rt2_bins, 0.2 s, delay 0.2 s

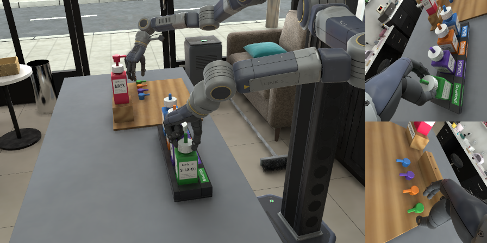R 495 -525 57, 0 0 -100, 74 68 0, 53, tips 15 13 124, 24 81 125, 6 81 125, -10 40 66, -22 39 59. L 485 279 146, 0 0 -100, -58 81 0, 33, tips 20 -23 124, 23 -71 125, 5 -69 125, -10 -43 56, -22 -42 51. Base. Camera 683 1043 627, -22 -86 -46, -96 26 -3

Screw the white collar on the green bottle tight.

0 128 128 128 128 128 128 114 128 128 128 128 128 128 128 128 128 128 128 128 128 128 128 128 128 128 128 128 128 206 127 128 128 128 128 128 128 128 128 128 128 128 128 128 128 128 128 128
